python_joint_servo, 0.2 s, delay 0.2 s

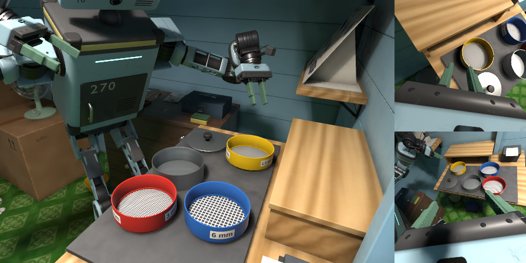R joints 67 84 7 143 -65 64 15, 347 -221 312, 51 67 -55, 78 -63 -4, 110. L joints 83 53 -33 115 -114 87 26, 569 278 159, 56 -25 -79, -34 -94 6, 32. Torso joints 384. Camera 1018 -389 437, -67 59 -45, 66 75 3
right.servo_j([1.168, 1.462, 0.127, 2.500, -1.130, 1.115, 0.262])
right.gripper.move(0.110)
left.servo_j([1.451, 0.922, -0.572, 2.003, -1.990, 1.523, 0.450])
left.gripper.move(0.032)
torso.move(0.384)

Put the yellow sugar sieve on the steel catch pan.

right.servo_j([1.165, 1.459, 0.130, 2.500, -1.131, 1.117, 0.261])
left.servo_j([1.557, 0.704, -0.763, 1.829, -2.235, 1.695, 0.690])
